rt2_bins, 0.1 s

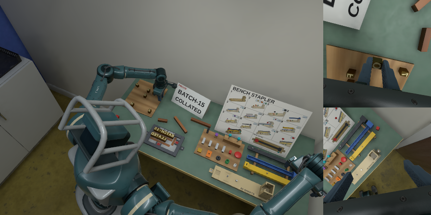R 530 -517 384, 29 -5 -96, -20 -98 -1, 110. L 543 287 76, 1 0 -100, -90 -43 0, 21. Base. Camera -37 -395 1203, 38 45 -81, 76 -65 1

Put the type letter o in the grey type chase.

0 128 128 128 128 128 128 0 116 108 128 128 128 128 255 128 128 128
